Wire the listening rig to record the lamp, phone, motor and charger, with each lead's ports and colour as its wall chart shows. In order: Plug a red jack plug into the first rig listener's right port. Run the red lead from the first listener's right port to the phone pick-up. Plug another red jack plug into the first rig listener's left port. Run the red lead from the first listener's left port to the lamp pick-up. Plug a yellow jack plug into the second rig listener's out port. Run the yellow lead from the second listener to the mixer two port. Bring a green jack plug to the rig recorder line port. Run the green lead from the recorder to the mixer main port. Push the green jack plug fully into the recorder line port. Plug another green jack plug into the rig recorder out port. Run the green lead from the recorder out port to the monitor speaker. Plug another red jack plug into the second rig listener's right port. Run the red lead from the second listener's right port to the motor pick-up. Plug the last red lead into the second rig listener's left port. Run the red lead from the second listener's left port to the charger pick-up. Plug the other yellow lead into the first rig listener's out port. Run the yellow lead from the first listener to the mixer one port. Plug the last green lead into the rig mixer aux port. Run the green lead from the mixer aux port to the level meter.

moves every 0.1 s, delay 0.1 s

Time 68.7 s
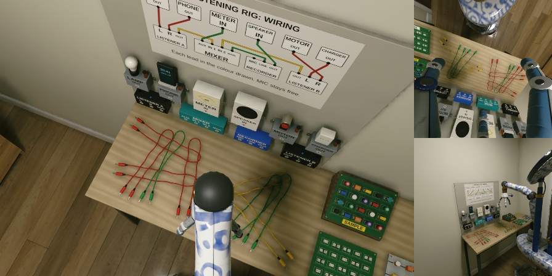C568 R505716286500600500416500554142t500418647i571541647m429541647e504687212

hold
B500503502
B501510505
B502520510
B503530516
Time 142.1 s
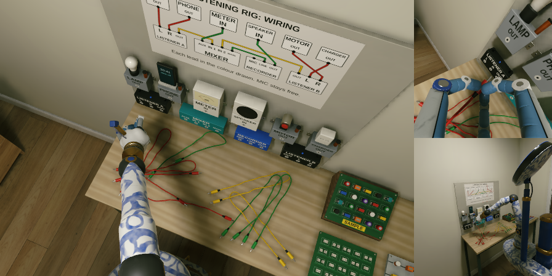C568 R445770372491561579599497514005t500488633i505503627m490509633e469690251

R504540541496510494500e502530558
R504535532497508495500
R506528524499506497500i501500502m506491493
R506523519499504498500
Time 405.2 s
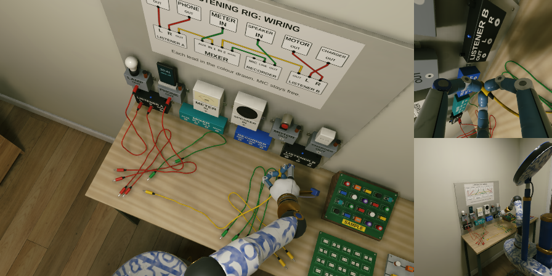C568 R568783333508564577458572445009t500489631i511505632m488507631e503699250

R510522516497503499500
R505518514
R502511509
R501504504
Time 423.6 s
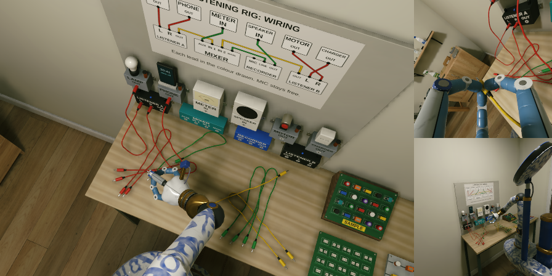C568 R463758325431539561541590489008t500490630i512504632m488505632e468686232

R515439500516513518500
R514439500516513518500i483497487m517496487
R514439499515514518500
R514438499515513517500e479504482
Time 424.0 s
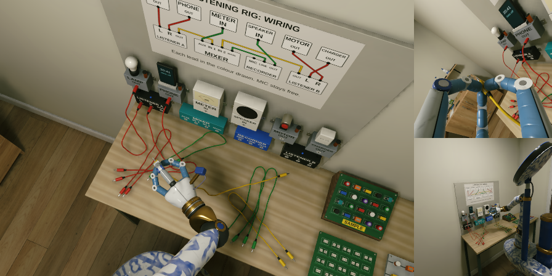C568 R470730325440505580516599506008t500489631i512505632m488505631e460686222

R514438500514512516500
R514439501513512515500
R514440500512510513500
R513442500510508511500i483497487
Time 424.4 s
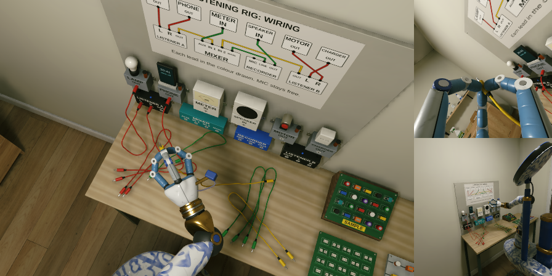C568 R477702325458476588496597524008t500489631i511505631m488505631e452688214

R512447500507506508500t500500501
R512452500504504505500
R511457500502503502500
R509463500
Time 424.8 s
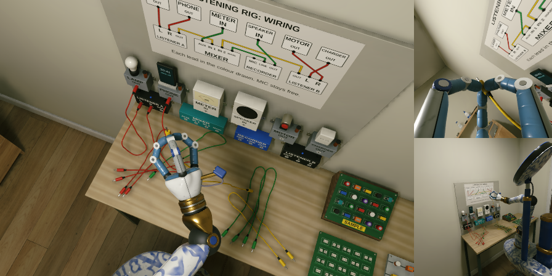C568 R483678325469463588488593535008t500489631i511505631m488505631e449690210

R508467500
R508470500e501498506
R507473500
R505476500
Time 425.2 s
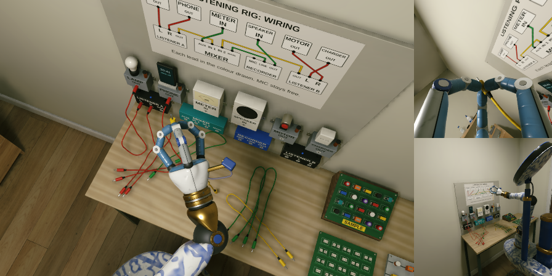C568 R487663325470463588488593535008t500489632i511505631m488505632e449689211

R505479500
R505482500
R504484500m517497487
R504486499
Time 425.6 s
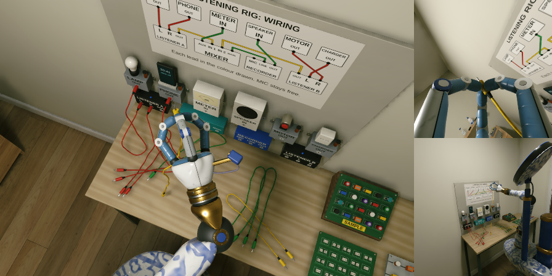C568 R489654326470463588488593535008t500489632i512505631m488505632e451689213

R503488500
R503488500
R503489500
R503490500
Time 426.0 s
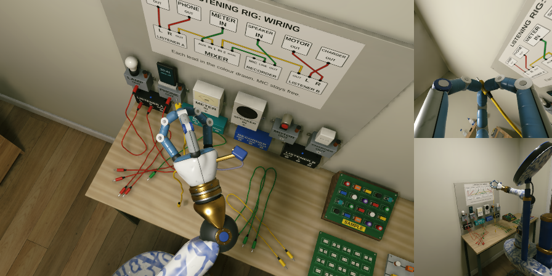C568 R490648325470463588488593535008t500489632i512505631m488505632e452688214

R501494500
R500498500
hold
hold
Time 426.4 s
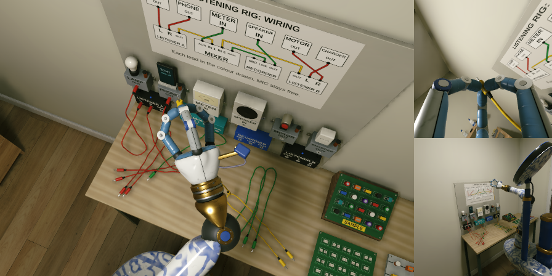C568 R491645325470463588488593535008t500489632i512505631m488505631e453688215

hold
hold
hold
hold
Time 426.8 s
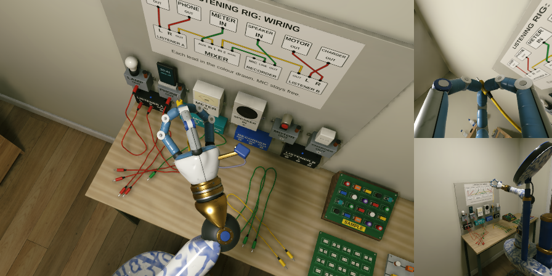C568 R491645325470462588488593536008t500489632i512505631m488505632e453688215

hold
hold
hold
hold
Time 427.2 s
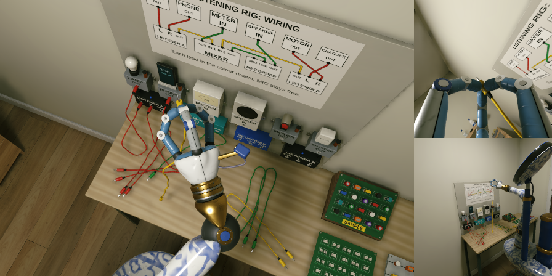C568 R491645325471462588488593536008t500489632i512505631m488505632e453688215

hold
hold
hold
hold
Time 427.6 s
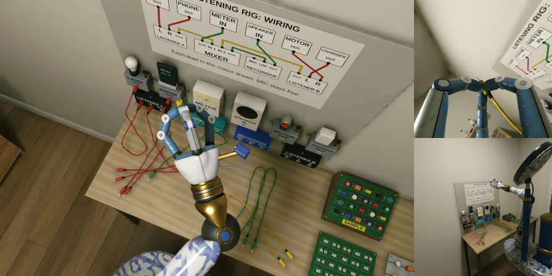C568 R491645325471462588488593536008t500489632i512505631m488505631e453688215

hold
hold
Rm518497486
Rt500500501
